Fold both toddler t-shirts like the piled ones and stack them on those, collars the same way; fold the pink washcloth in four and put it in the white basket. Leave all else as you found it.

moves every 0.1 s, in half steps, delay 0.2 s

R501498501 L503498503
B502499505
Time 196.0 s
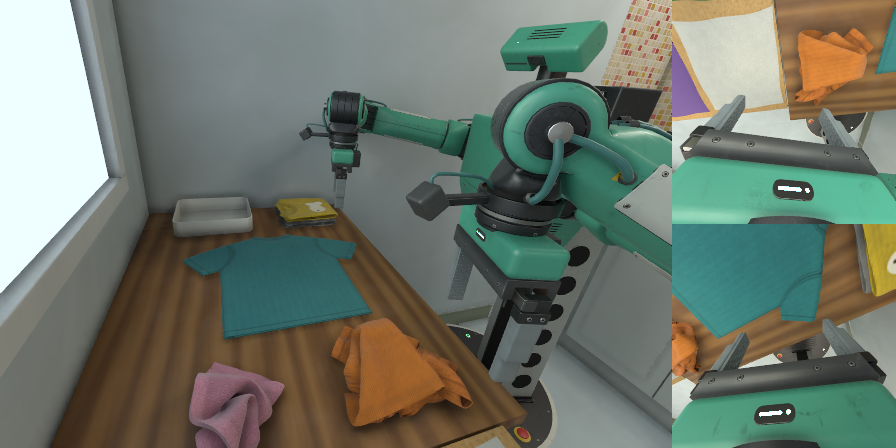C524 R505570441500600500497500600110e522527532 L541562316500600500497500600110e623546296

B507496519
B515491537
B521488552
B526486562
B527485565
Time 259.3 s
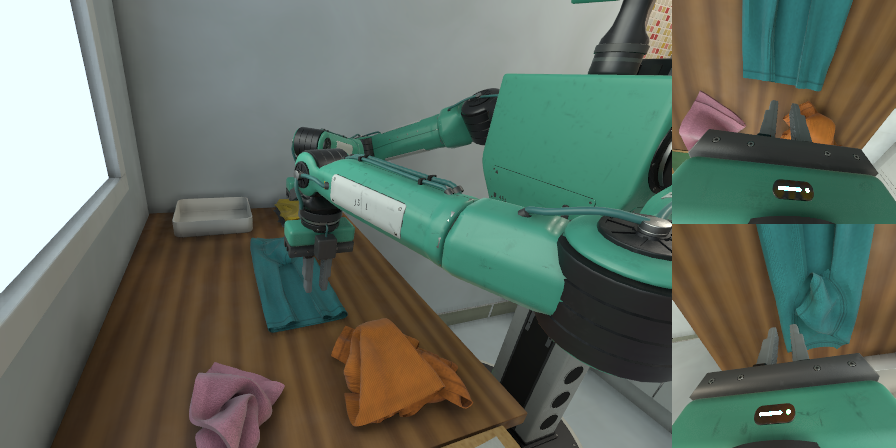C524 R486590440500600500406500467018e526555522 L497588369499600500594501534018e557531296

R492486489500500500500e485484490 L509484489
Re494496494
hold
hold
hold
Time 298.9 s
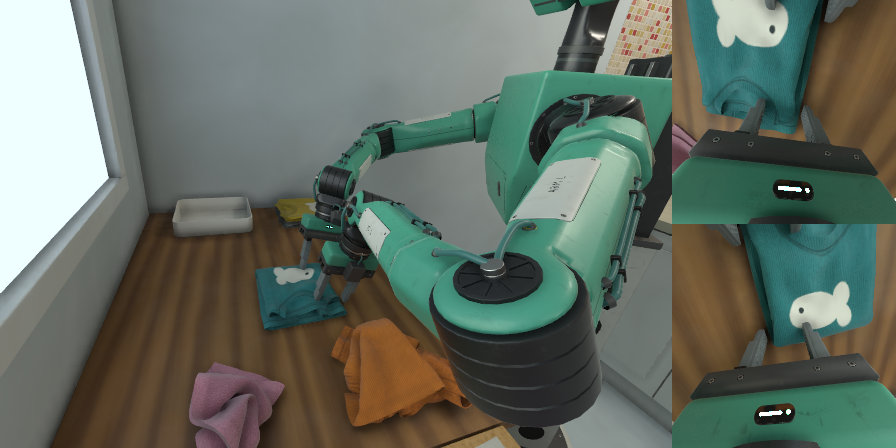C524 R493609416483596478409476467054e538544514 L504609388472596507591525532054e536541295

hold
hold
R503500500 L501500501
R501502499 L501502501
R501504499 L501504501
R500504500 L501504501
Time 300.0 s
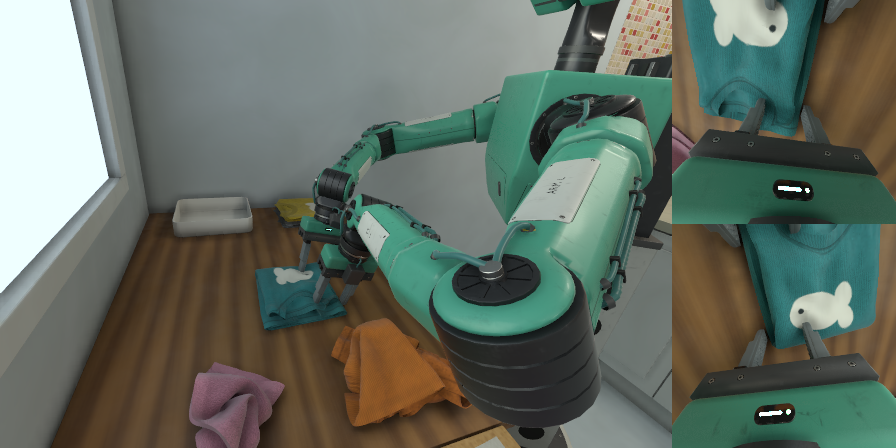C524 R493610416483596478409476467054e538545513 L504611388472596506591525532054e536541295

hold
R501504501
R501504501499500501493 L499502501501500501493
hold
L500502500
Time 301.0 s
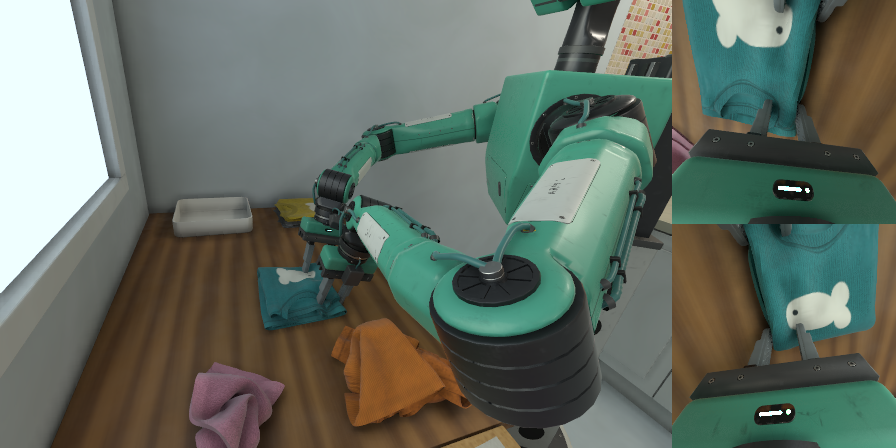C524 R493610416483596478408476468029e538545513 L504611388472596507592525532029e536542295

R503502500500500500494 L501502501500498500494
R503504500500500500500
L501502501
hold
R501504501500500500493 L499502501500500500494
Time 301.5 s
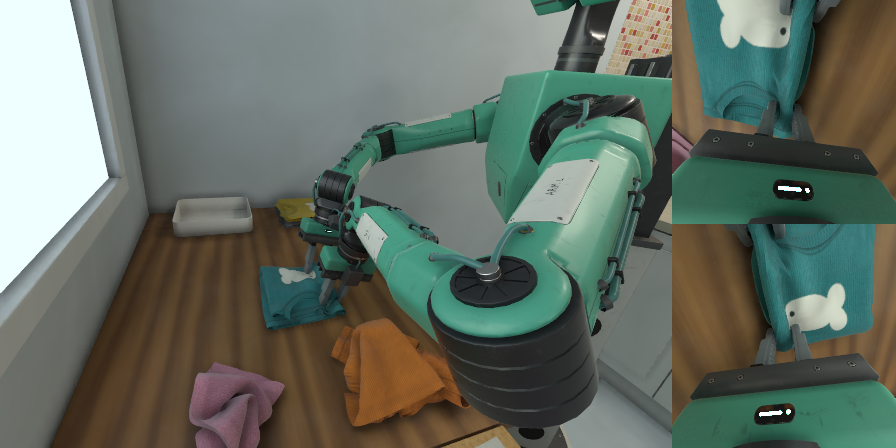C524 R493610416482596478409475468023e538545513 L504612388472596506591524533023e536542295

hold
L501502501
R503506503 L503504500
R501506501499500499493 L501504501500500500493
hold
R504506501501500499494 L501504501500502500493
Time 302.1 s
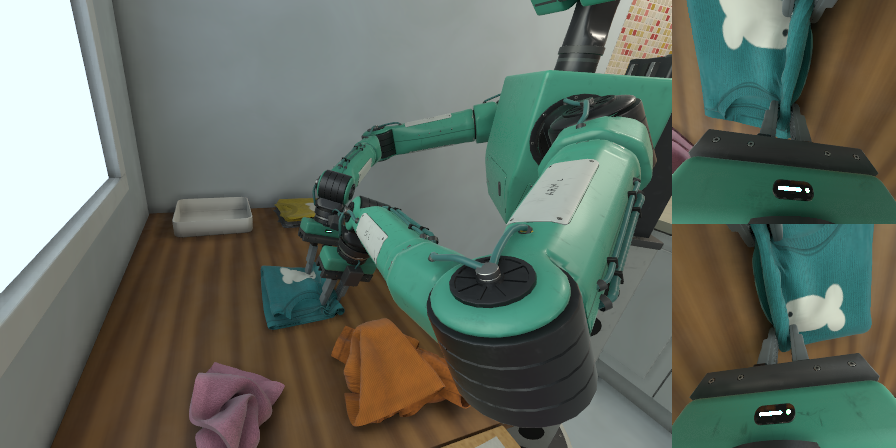C524 R493611415482596477409475468013e538546513 L504612389472596507591525533013e536542295

L503504500500502500493
R504506504501500499495 L501504499500500500495
R504506504500500497495 L501504499499500499495
R503508503 L501506501499500499495
R503508503 L501504501
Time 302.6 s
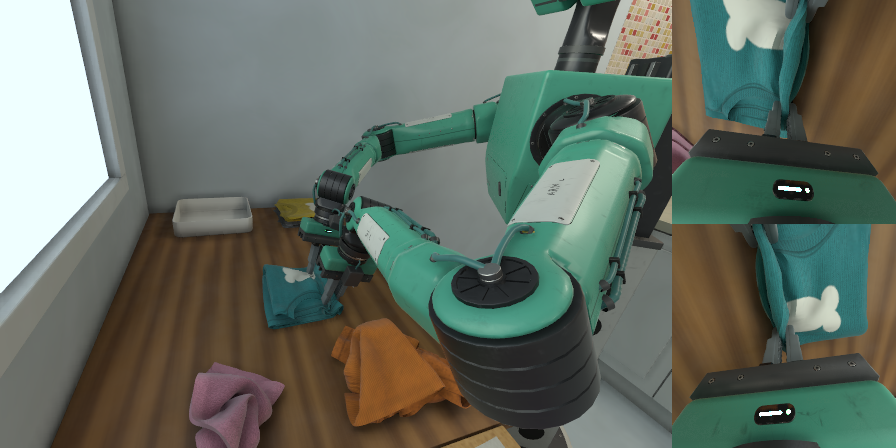C524 R493610415481596477409474468007e538546513 L504612389471595507591525532010e536542295

hold
hold
R504506504
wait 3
R503498503 L501496499
R501490504 L500486497
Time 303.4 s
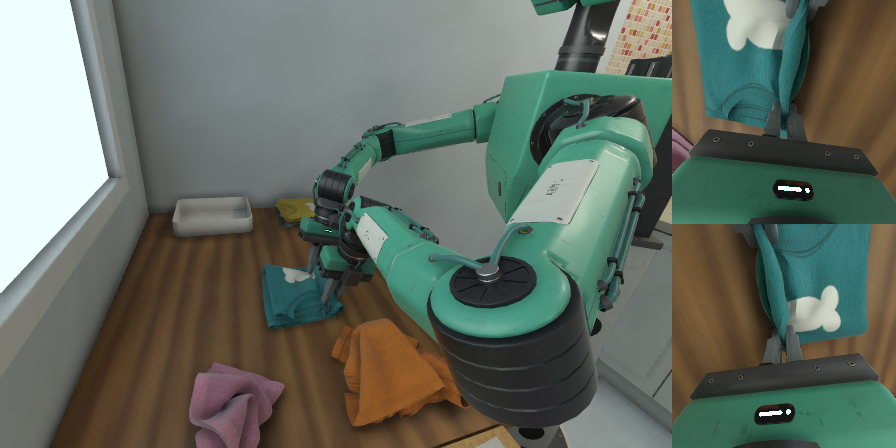C524 R493610415482596477409475468007e538546513 L504612389471596507591525532010e536542295

R500480503 L497476497
R497470503 L494466497
R494462500 L494460497500500500500
R493458499503500500500 L494458497
R492454500 L490452496
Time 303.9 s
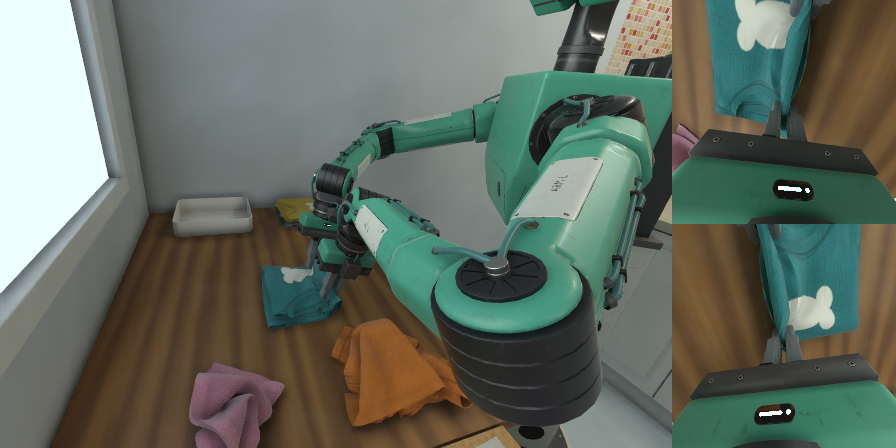C524 R492605415483596477409476468007e537543513 L502606388472596507591524532010e536539294

R489450500 L489448494
R486446500 L486444494
R482442498499500501500 L482442496
R476436496 L477438494499500501500
R473436496499502504500 L475434494499500504500
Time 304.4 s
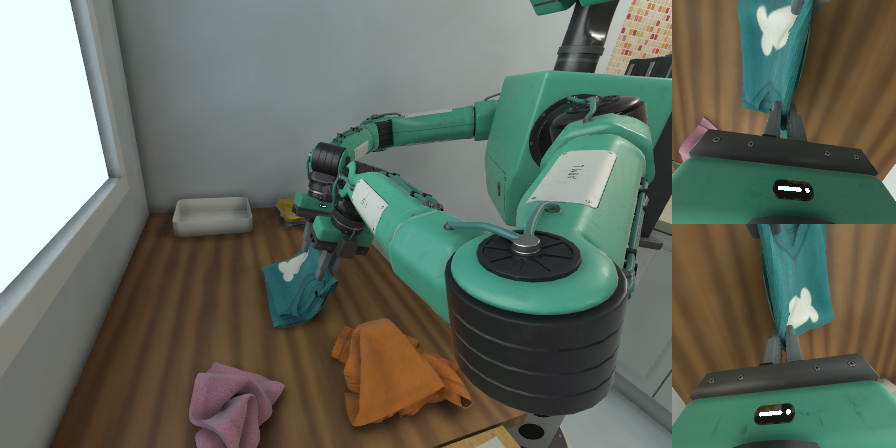C524 R487590415482596478409476467007e535536512 L497591386472596507591524532010e536534293

R475434497e490458490 L476434496
R480438500500500503500e492460491 L479438498497500503500
R483440503499500504500 L486442503497500503500
R490446504499500504500 L493446504499500504500e489482508
R494450508499500504500 L496450507499500504500e489480506
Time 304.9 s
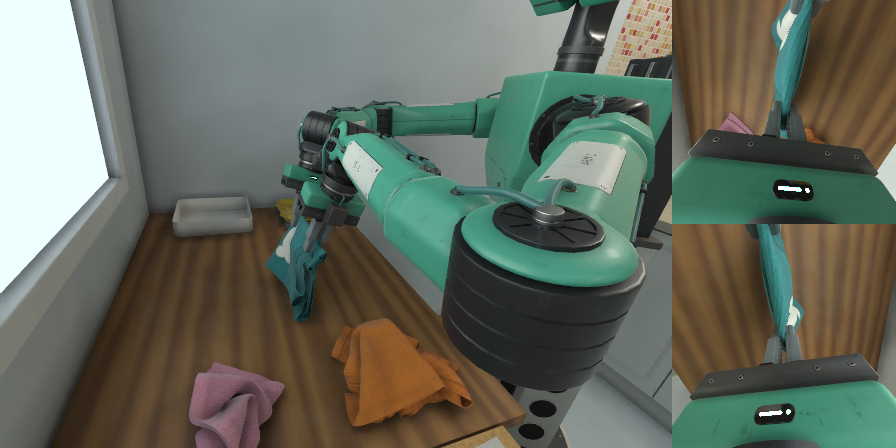C524 R481575414480595477409473468007e533527510 L492576386470595506591527532010e534529293

R496454510499500504500 L496454507499500504500
R497464508 L497462508499500504500
R497470508500500503500 L497468508
R499480504 L500480506
L501492501499500501500
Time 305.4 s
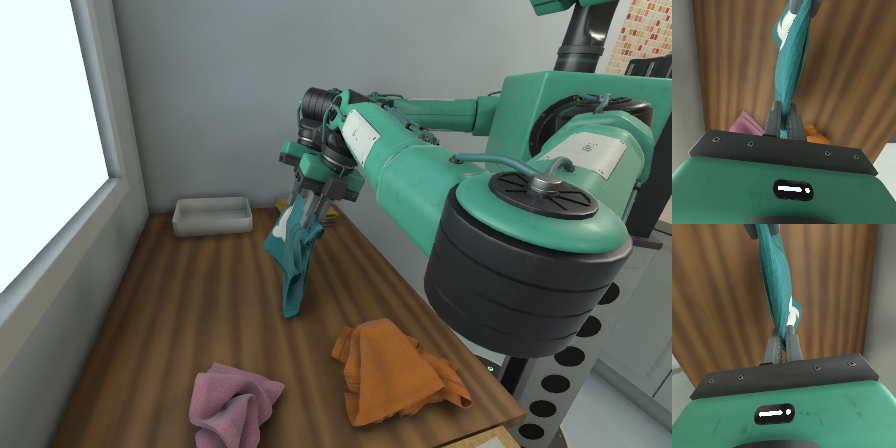C524 R480564415477594476410470468007e533522512 L490565387467594505590530532010e531525295

hold
hold
R503498503
hold
R504498504
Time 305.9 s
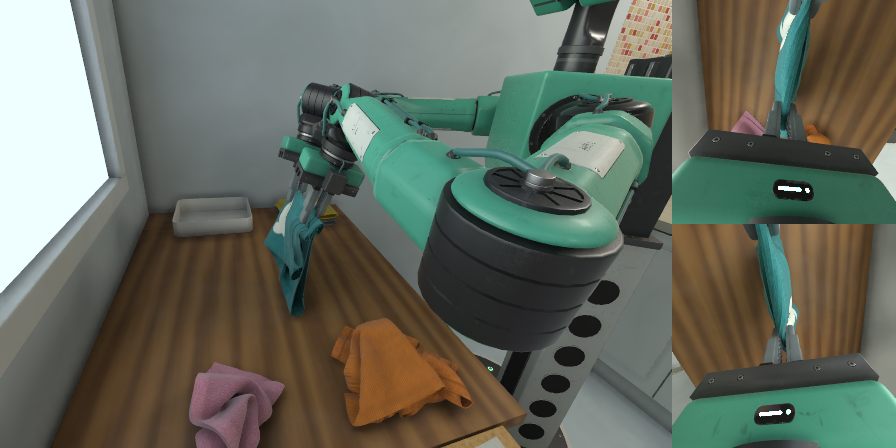C524 R480564415477594476410470468007e533521512 L490565387466594505590530532010e531525295

R504498504
hold
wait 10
R504494507500504500500 L501494504500504500500
R506492511500510500500 L500492506500508500500
R508490514500512503500 L499490507499512501500
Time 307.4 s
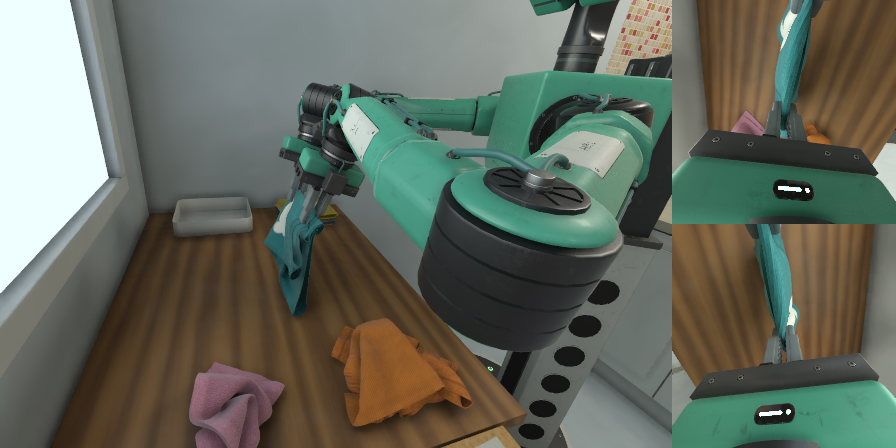C524 R480564416477594476409470470007e533521512 L490564388467594506591530530010e531525296

R508490514500512503500 L497490508499514501500
R508488517500514500500 L497488508500514500500
R508488517500516500500 L496488510500514500500
R510488518500516500500 L496488513499516501500
R513490518500516500500 L497488514499516501500
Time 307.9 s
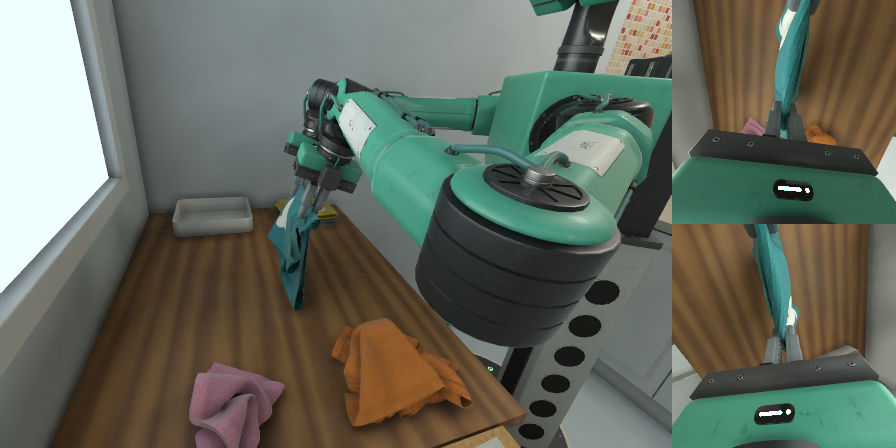C524 R482562419474594479407469481007e534520515 L488563390468594509593530520009e530524296

R513488518500518500500 L496488516500518500500
R511488520501518501500 L496488516500518500500
R514488520501518501500 L497488517499518501500
R514490520500520500500 L497488520499520501500
R515490521500520500500 L496490521500520500500
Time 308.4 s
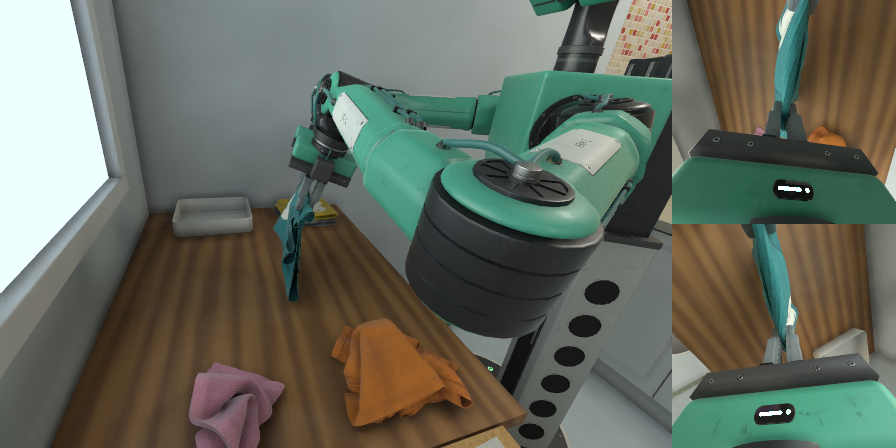C524 R484559424470594483405469495007e535518519 L487560394469594514595530505009e528524298

R515490521500520500500 L494490523500520500500
R517490523500520500500 L494490525500522500500
R517492523499522501500e504490513 L494490525500522503500
R518494521499522501500 L496492527500522503500
R521494521500524500500 L496494527499524501500
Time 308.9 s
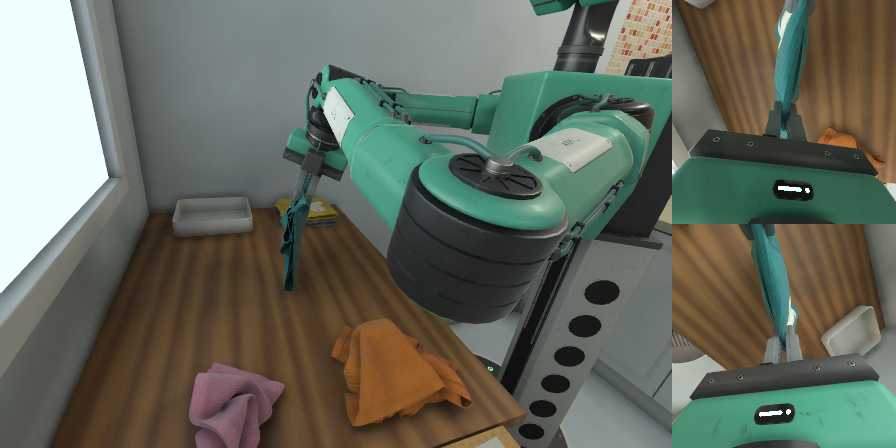C524 R488557430467594489406469515007e536516522 L485558400472594520594531485009e525524301

R521496524500526500500 L494496531500526500500
R521496524500530500500 L494496537500530500500e481500521
R525498526500534500500 L494498542500534500500e477498528
R530498527500536500500 L497498548500536500500
R532500530501538501500 L498498555501538501500
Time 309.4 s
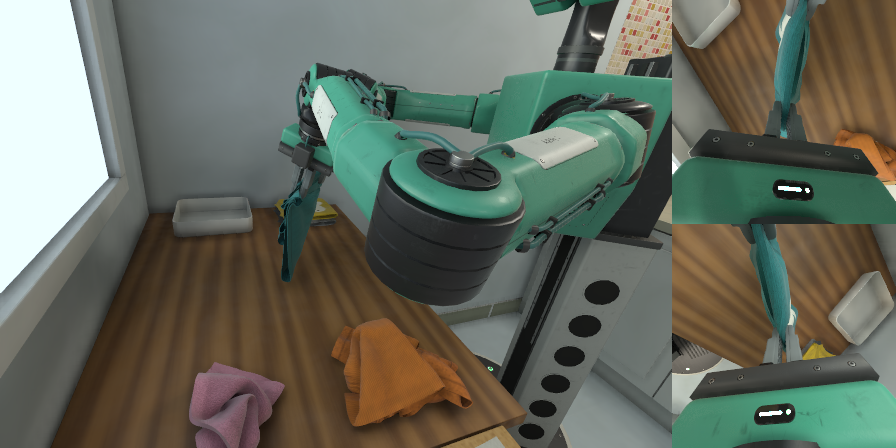C524 R493557435466594497412469536007e537515525 L483558408478594526588530464009e520524306

R531498531501538501500 L498498561501538501500
R534498531500538500500 L498500564500538500500
R535500530499538499500 L498500566500538500500
R534500529500538500500 L500498565500538503500
R532500527500538500500e504480507 L502500559500538503500
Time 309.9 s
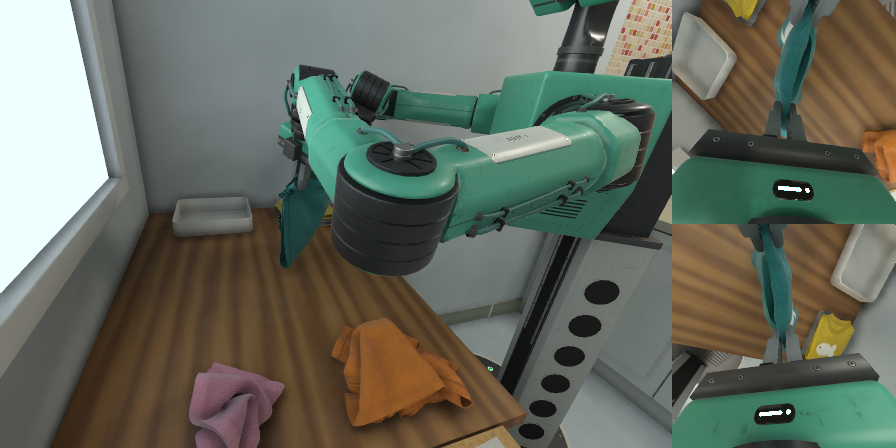C524 R501557443467594509430469564007e538515528 L481558424488594532571530436009e512526319

R530500524500540500500e503460509 L504500552500540500500e476500549
R527500521500540500500e503454503 L504500547500540500500
R523502517500540500500e501456496 L504498535501538501500
R518504513500538500500e500462492 L507504527501538501500
R513510507500526500500e500470492 L507510516501526501500
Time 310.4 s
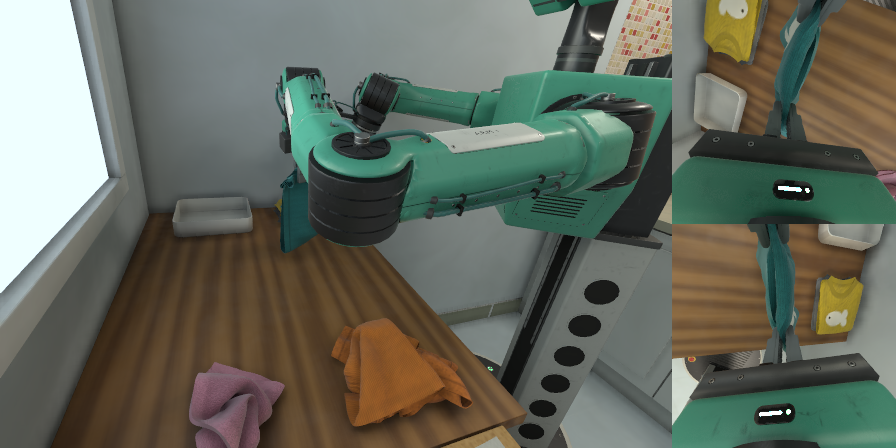C524 R507558448472594520456469584007e539506529 L482559437500594534544531416009e507526330

R510520501500512500500e500484497 L506520509500512500500
R508532500500506500500e497506494 L504532504500506500500
R507538499500504500500e496520496 L504538501500504500500
R507540490 L506538494
R510536482 L509536486
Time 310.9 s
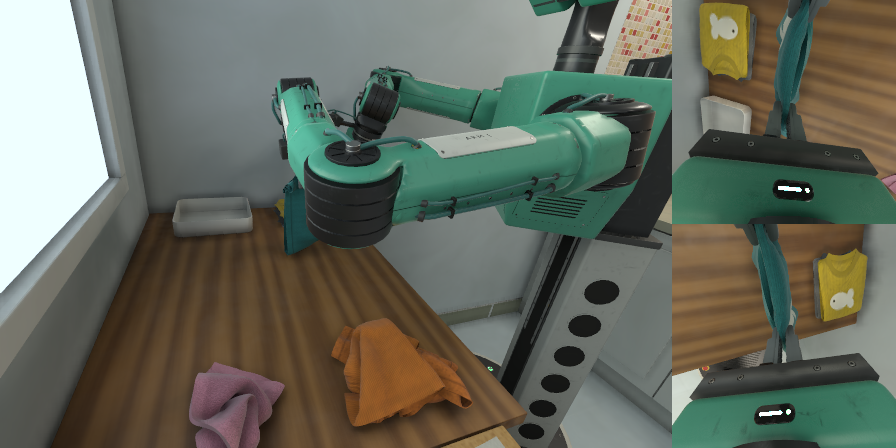C524 R509566449475594524468469590007e538504527 L482566439505594534532531411008e506530332

R514534469 L513536470499502501500
R519536459 L517536458
R520536449 L520536449
R520536449 L522536448
R520536452 L520536452
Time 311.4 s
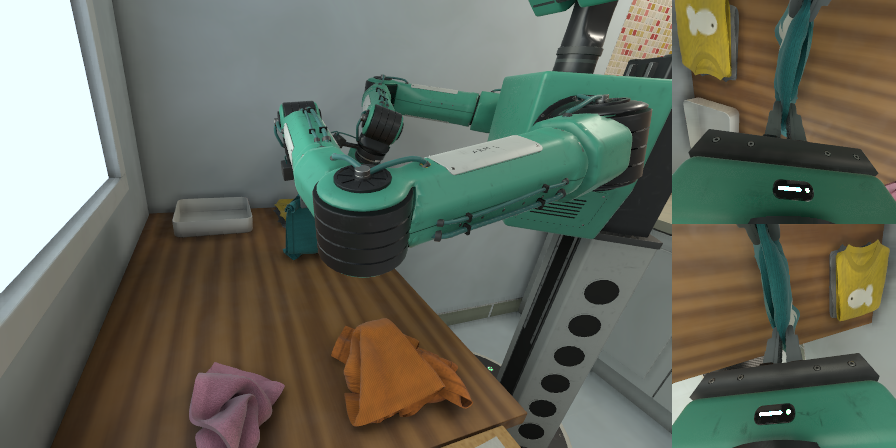C524 R513574440475594524468469589007e535510518 L486575430504594534532531410008e511535324

R517536458 L517534458
R517536461497500500500 L516536459
R516534465e493522465 L516534462497500500500
R516534465496500499500e495520469 L514534466e520506475
R513532468 L513532468497500500500e520502475
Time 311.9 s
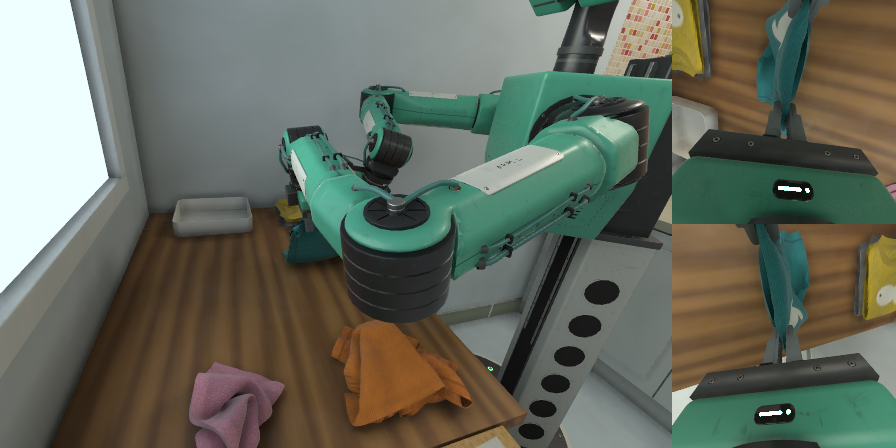C524 R517585428475594523468469590007e532517507 L490585418505594533532530410008e518538313

R513532470497502500500 L513532470e520502478
R516534470497502500500 L513532470499500499500
R513528473497500500500 L512530472497500500500
R511528475497500500500 L511528475497500500500
R511526477497500500500 L511526477497502500500
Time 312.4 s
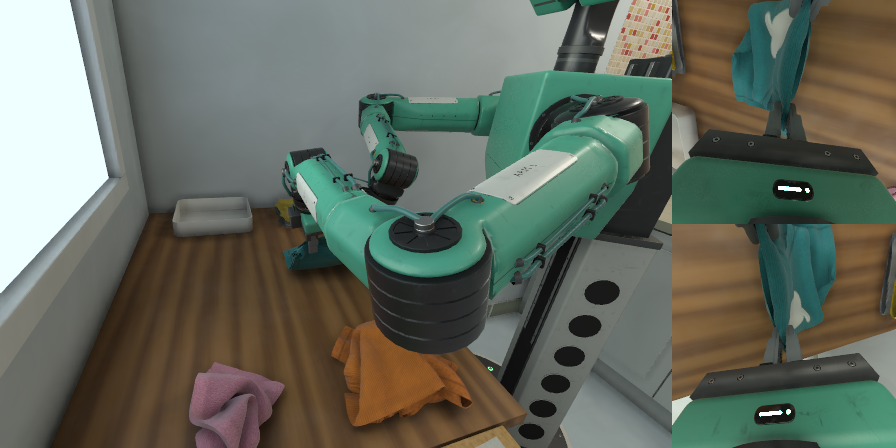C524 R520594419476595521468472590007e531523499 L493595409505595531532528410008e524539306

R510526479497500500500 L510524479
R509524480497500500500e503534486 L510524482499500499500
R509522483e504536487 L509522483497500500500
R510522485497500500500 L507522484497500500500
R509520486497500500500 L507520484
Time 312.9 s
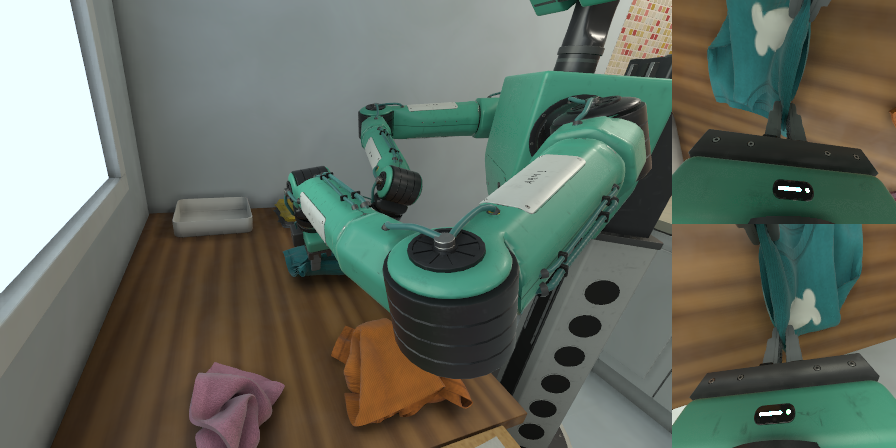C524 R522601414476595520468473591007e532530494 L495602404506595529532526409008e527540303

R509520486 L509520486
R506518486 L507518487497500500500
R506516489497500500500 L506516489
R506516492 L504514490
R507514493 L506514492
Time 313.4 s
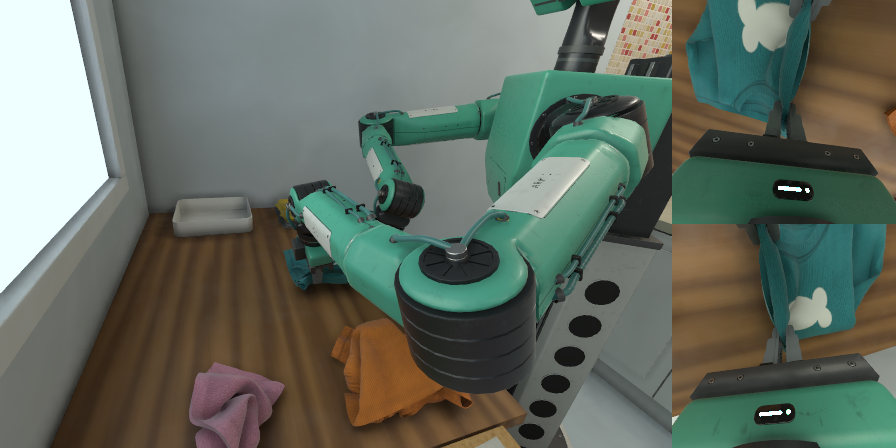C524 R523606410477596518468475591007e532534491 L496607401506596528533525409008e530541301

R506512492 L506512492
L504506496
L503500500499502499500
hold
R503500500 L501498501
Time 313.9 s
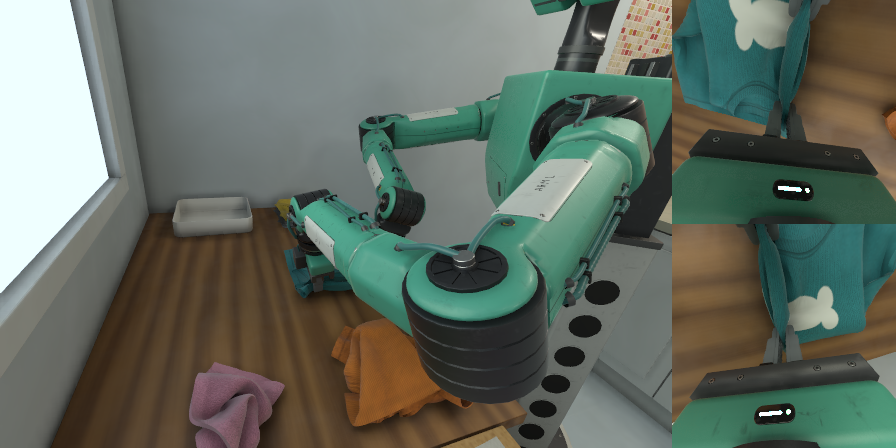C524 R523609409477596518468475591007e533536489 L497610399507596528532524409008e531542300

R503500500
hold
hold
L503498500
hold
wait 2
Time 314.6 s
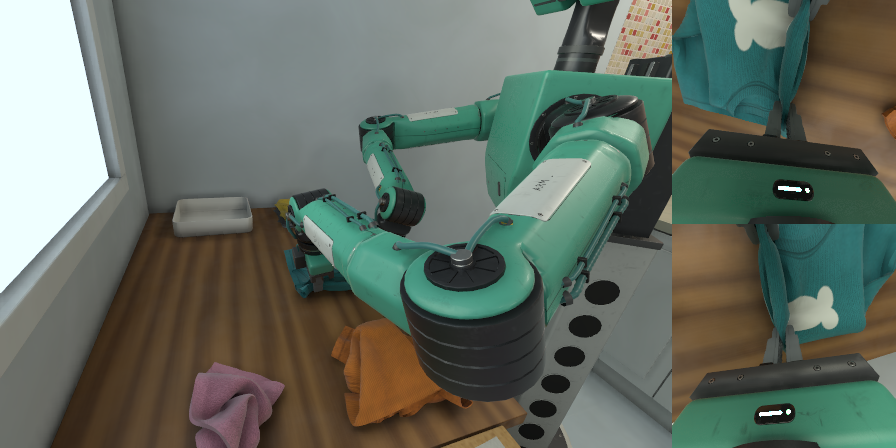C524 R524609409477596518468475591007e533536489 L497610399507596528532524408008e531542300

hold
R503498500497502500500 L501498499499500501506
R503498497496500499505 L501498499497500500510
R504496496 L503496497
R504496496497500497508 L504496499497500500500
R504494496496502499500 L503494497496500499500
R504494496496500499509 L503494497496500499510
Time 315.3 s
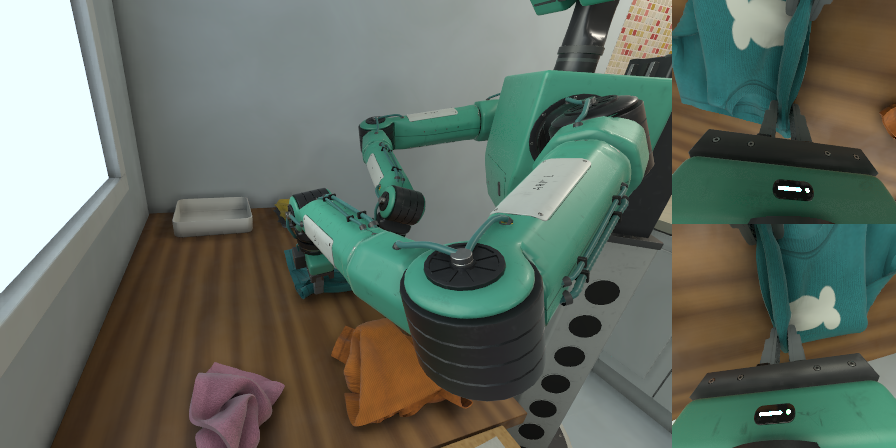C524 R524608408478596516467477592019e533537490 L497609398507596526532522408018e531542300

R506494494494500497500 L504494496496500499500
R506494492494500497507 L504494493494500500507
R506494492493500499500 L504492493494500500500
R506492492492500497500 L504492493493500499500
R506492492489500497500 L507492490490500496500
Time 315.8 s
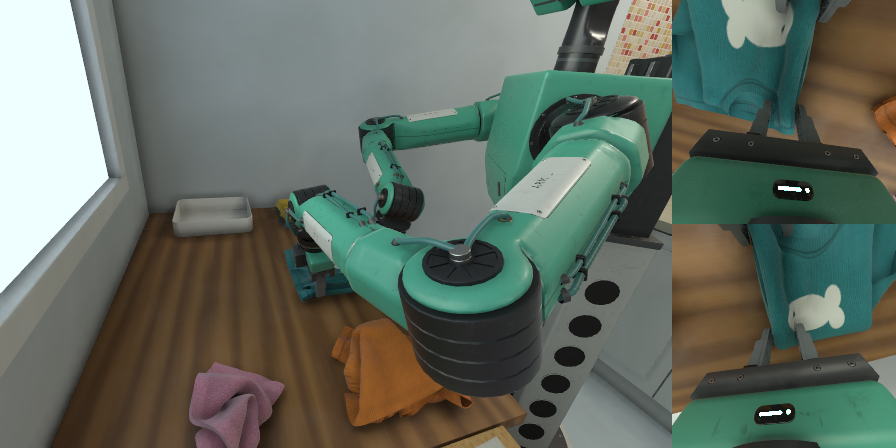C524 R525607406480597510467483593035e533537491 L497608396508597521533517407035e530541300

R507490490487500496500 L507490490486500494500
R507492487487500496500 L509492486486500494500
R509496480487500496500 L510494482489500497500
R512498472492500497500 L512498472492500497500
R516498465494500497500e500504475 L514498466493500499500
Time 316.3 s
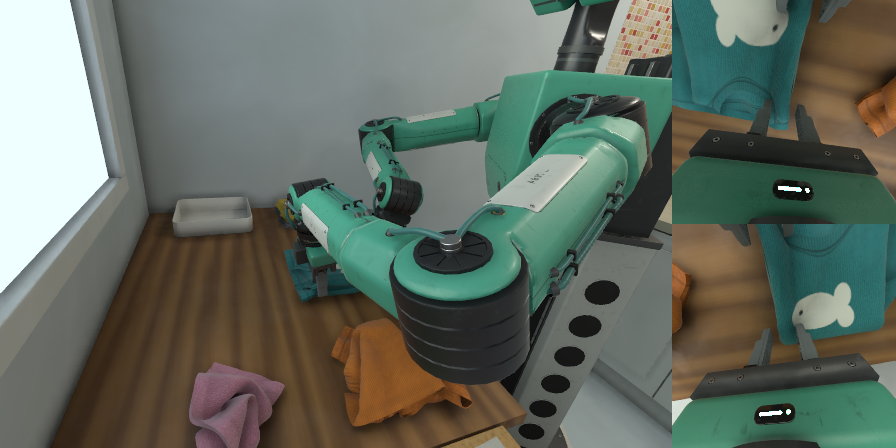C524 R526606402484599500467495594035e534540494 L499607392512599511533506406035e528540301

R516498462496500499500 L516498462493500499500
R514498466494500500500 L516498465494500497500
R513498473493500499500 L513498473496500499500
R509496483 L509496483496500499500
R504488493 L504488493
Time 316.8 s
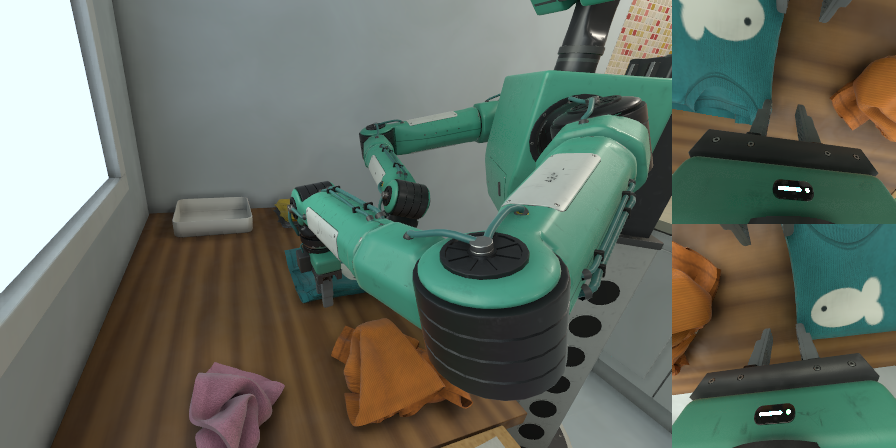C524 R529606393486599495467500594035e534541488 L502607383514599506533501406035e532537297

R503478500 L501478499
R503466503 L501466501
R503458503 L500458503
R503452506 L500452503
R503452506 L499450504e493480501
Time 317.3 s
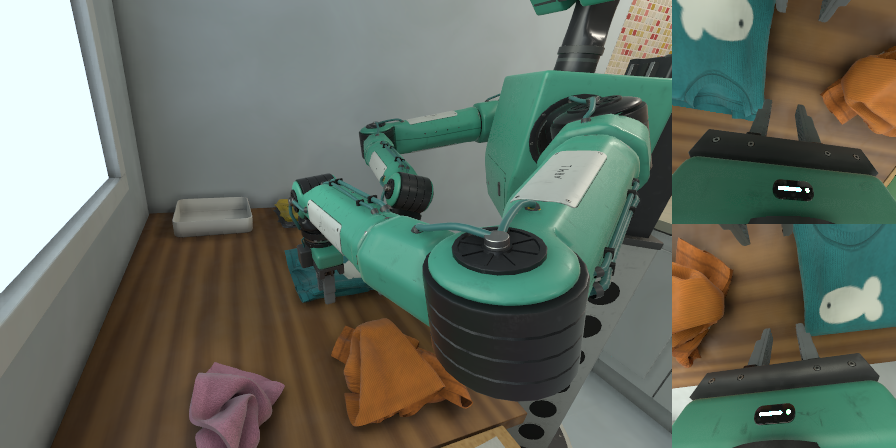C524 R530598392486599495467500594035e533539488 L502599383514599505533500406035e533535296

R501454507 L499454504
R503460506 L500460506
R503476506 L501476504
hold
L501498501
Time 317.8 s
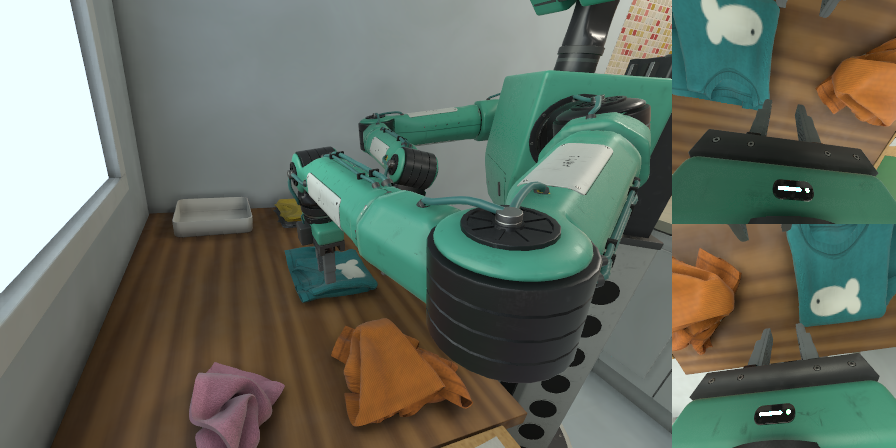C524 R530589394486599495467500594035e532534489 L501590383514599505533500406035e532531296

hold
hold
hold
R503498500 L503498503
R501498499
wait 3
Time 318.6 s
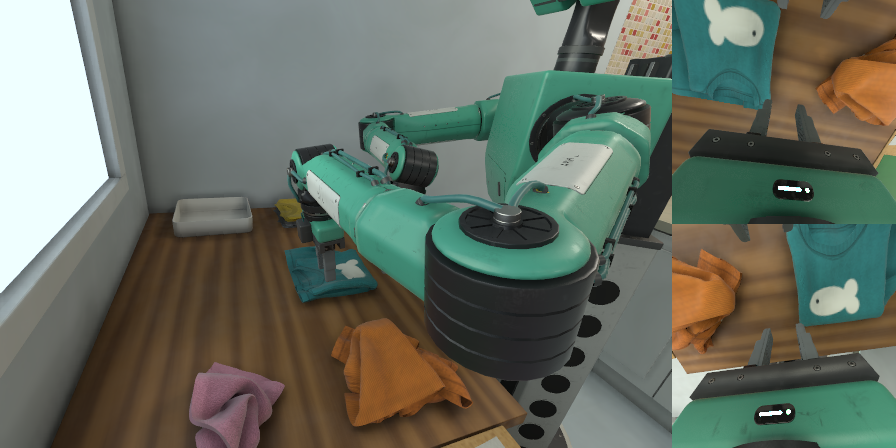C524 R529589393486599495467500594035e532534489 L501590384514599505533500406035e531532296

R486500523499500501500e498492524 L480494508
R469500542497500503500 L456492512499500499497
R454502559 L439492521500500497500
R450502563499500504500 L433494524
R449504565 L428494526501500499500
R446506565499500504503 L428494532501500496500e456502555
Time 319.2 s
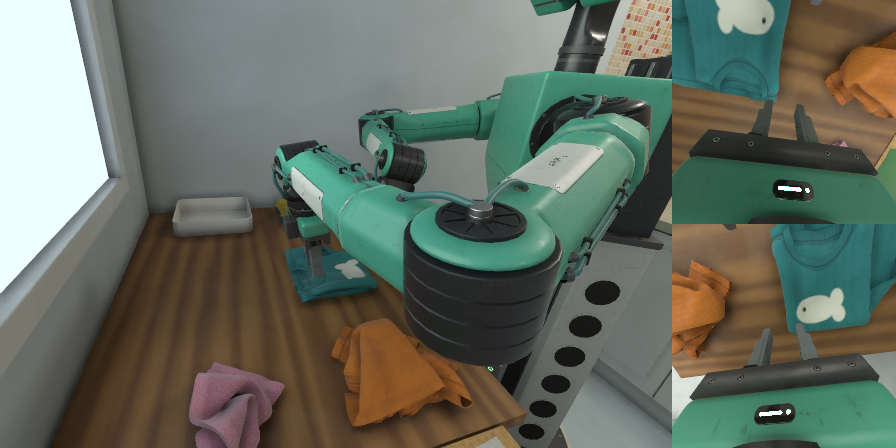C524 R522590402484599494467501594035e532533500 L491590387516599505533500406032e525533302

R444508563497500506500 L430494541
R444510560499500507500 L435496548501500499500
R447512552499500507500 L446498553501500499497
R449514542499500507500e508500531 L456498558
R452514534 L461502563500500500500
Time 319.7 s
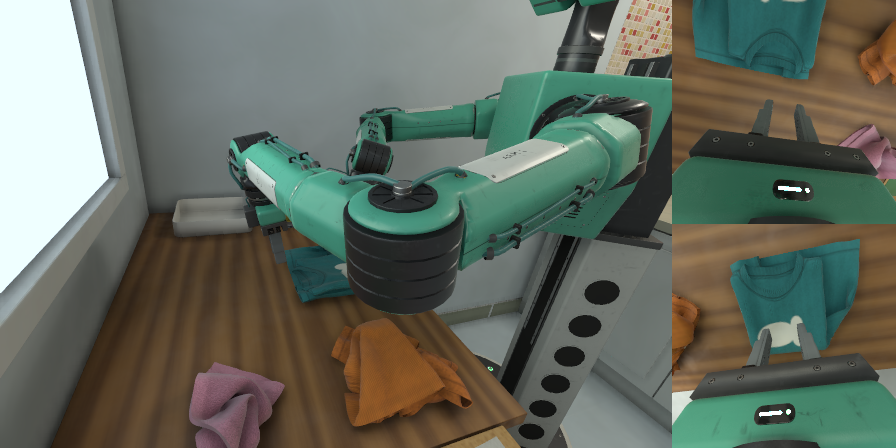C524 R507592418480598492467501594038e535533515 L473589396519598507533500406032e514534318

R457514525499500504500 L464508566
R463520517 L467512569
R469524511 L468514568
R473526507 L473514563
R476528504 L477514559e481502566
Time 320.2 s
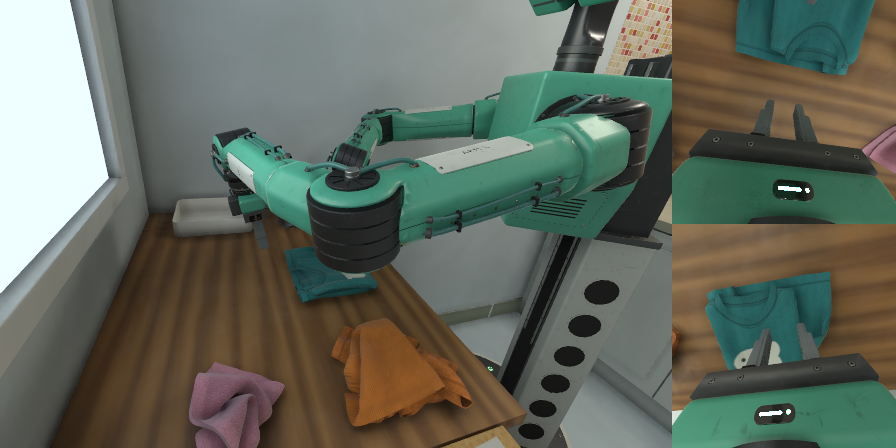C524 R495597425476597491467501594038e537535518 L462591413520598506533499406029e506536336

R480526500 L481512555
R487522498 L486510545
R494512500 L493506527
hold
hold
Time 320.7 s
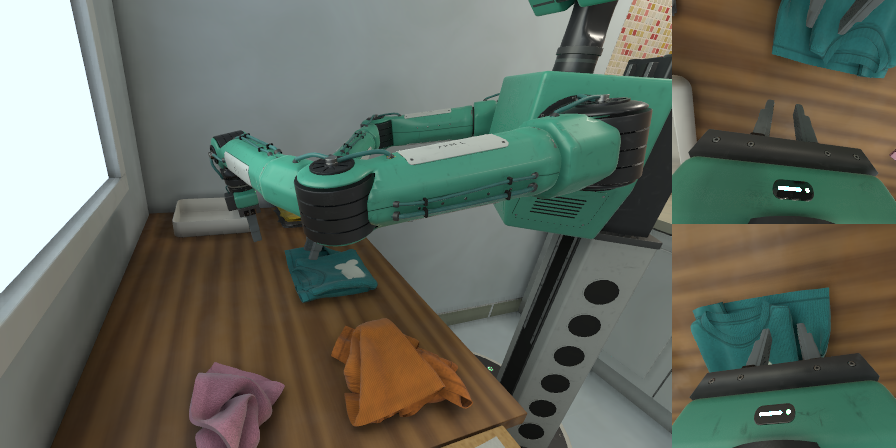C524 R489604426476597491467501594038e537538516 L456595427520598506533499406029e503537350

hold
hold
R501498501
R500504500
R499514499500500503500
R499524499
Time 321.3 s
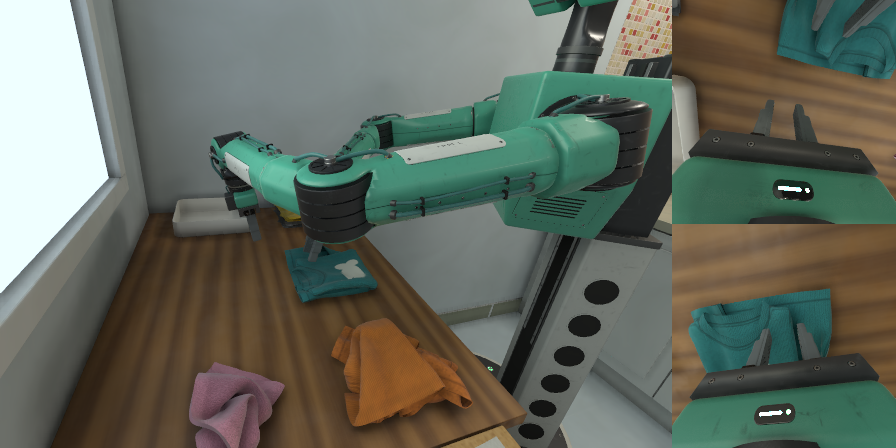C524 R489604426476597491467501594038e537539516 L456595427519598506533500406029e503537350

R497526500e500510492
R499520499
R500508500
hold
hold
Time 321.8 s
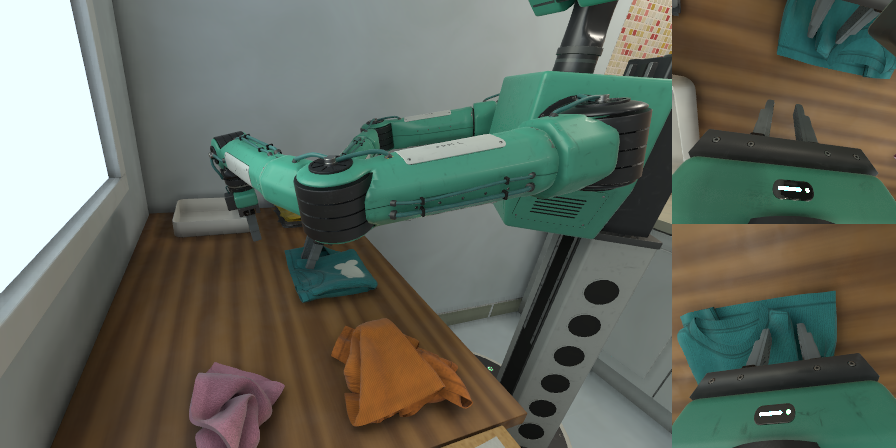C524 R488610425475596491467500594038e537540514 L456595427519598507533500406029e503537350

hold
R501500499500500500496
R503500497500500500490
R504500496
R504500496500500500493
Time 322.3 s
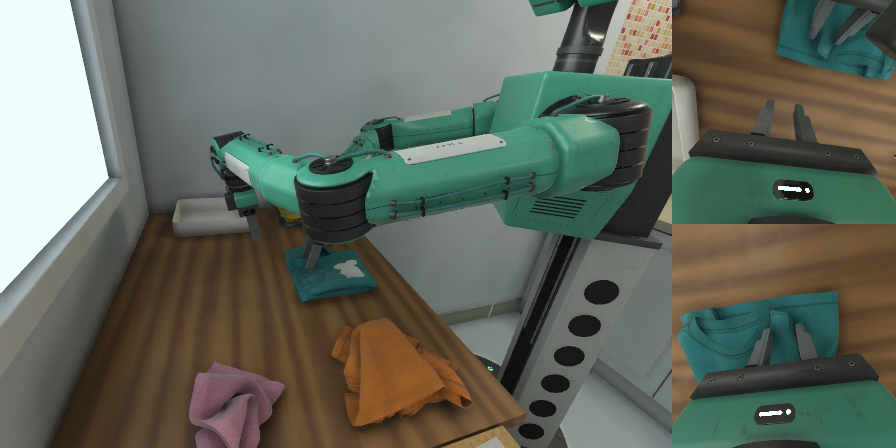C524 R488610424475596491467500594028e537541514 L456595427519598507533500406029e503537350

R504500496
R503500497501502501495
R504500496
R504502496500500500494
R504502496
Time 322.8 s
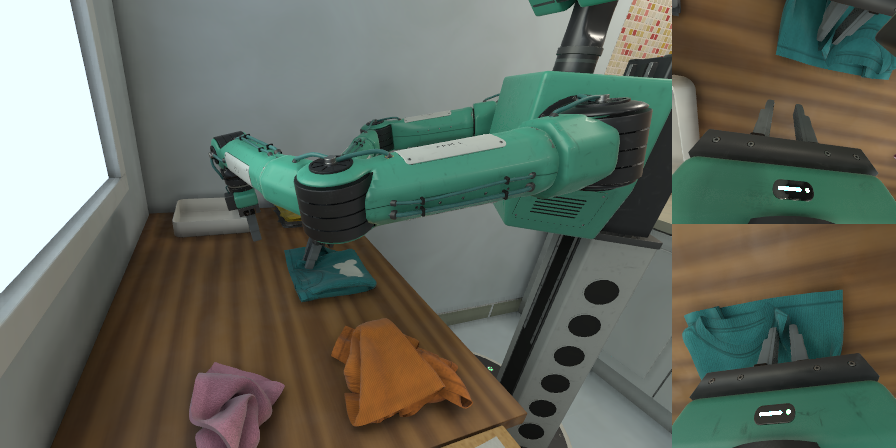C524 R489610423475596492468500595011e537541513 L456595427519598507533500406029e503537350

R504500496500500500497
R506500494
R504502496500500500495
R504502496
R506502494
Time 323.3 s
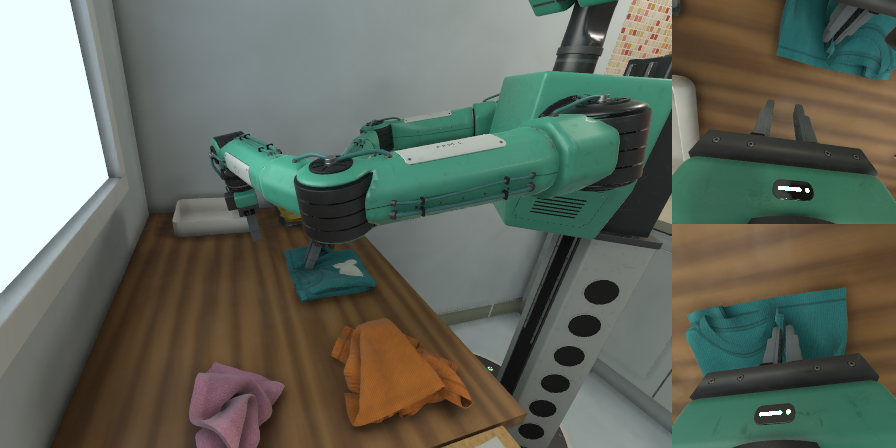C524 R489610422475597491468500595004e536541512 L456595427519598507533500406029e503537350

hold
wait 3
R503500500500498500500
hold
R503498497
R504494496499498501500
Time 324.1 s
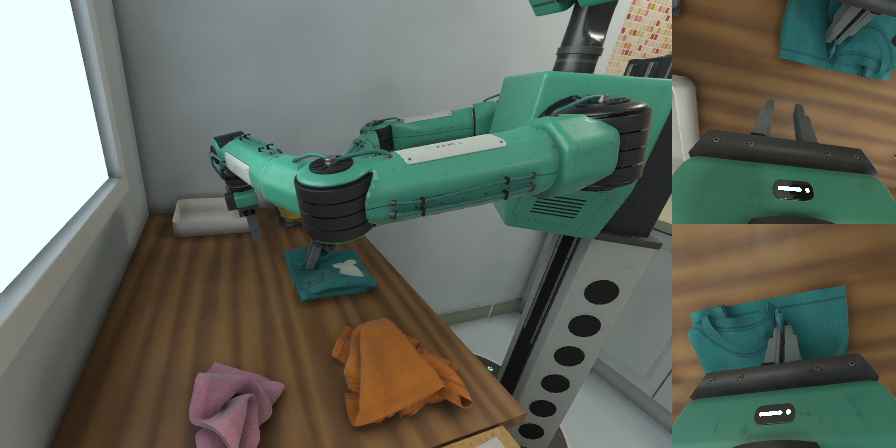C524 R489610421475597492467500594004e536541511 L456595427519598507533500406029e503537350

R509482494499498504500
R511470497499500507500
R516460496497500508500
R521458496496500510500
R523462494496500510500
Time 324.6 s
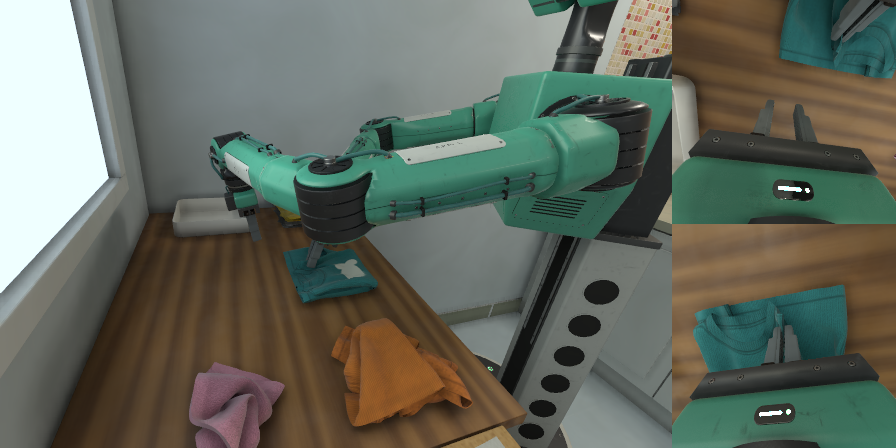C524 R491606420472596491466500594004e536539513 L456595427519598507533500406029e503537350

R521468493496500510500e499482510
R524472490496500510500e499486504
R526476489496500510500
R528480489497500508500
R527484490497500508500
